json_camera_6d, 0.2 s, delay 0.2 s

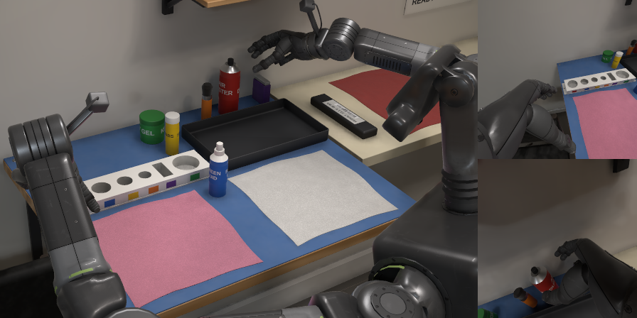R 41 -230 1761, -85 47 24, -6 -54 84, 73, tips 15 3 125, 24 91 126, 6 91 125, -10 40 66, -21 39 60. L -262 47 1194, 28 61 74, 69 41 -60, 96, tips 15 12 123, 21 -106 124, 4 -106 125, -13 -107 122, -28 -104 102. Base. Camera 880, 5 -85 -53
{"right": {"position": [0.041, -0.230, 1.761], "rotation": [-0.529, -0.698, -0.483, -0.062, -0.536, 0.842], "gripper": 0.073, "thumb": [0.015, 0.003, 0.125], "index": [0.024, 0.091, 0.126], "middle": [0.006, 0.091, 0.125], "ring": [-0.010, 0.040, 0.066], "little": [-0.021, 0.039, 0.060]}, "left": {"position": [-0.262, 0.047, 1.194], "rotation": [0.669, -0.680, 0.301, 0.689, 0.414, -0.595], "gripper": 0.096, "thumb": [0.015, 0.012, 0.123], "index": [0.021, -0.106, 0.124], "middle": [0.004, -0.106, 0.125], "ring": [-0.013, -0.107, 0.122], "little": [-0.028, -0.104, 0.102]}, "base": [0.000, 0.000, 0.000]}

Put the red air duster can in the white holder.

{"right": {"position": [0.006, -0.211, 1.770], "rotation": [-0.529, -0.698, -0.484, -0.062, -0.536, 0.842], "gripper": 0.063, "thumb": [0.015, 0.007, 0.125], "index": [0.024, 0.086, 0.126], "middle": [0.006, 0.086, 0.125], "ring": [-0.010, 0.040, 0.067], "little": [-0.021, 0.039, 0.060]}, "left": {"position": [-0.262, 0.047, 1.195], "rotation": [0.669, -0.680, 0.301, 0.689, 0.414, -0.595], "gripper": 0.096, "thumb": [0.015, 0.012, 0.123], "index": [0.021, -0.106, 0.124], "middle": [0.004, -0.106, 0.125], "ring": [-0.013, -0.107, 0.122], "little": [-0.028, -0.104, 0.102]}, "base": [0.000, 0.000, 0.000]}
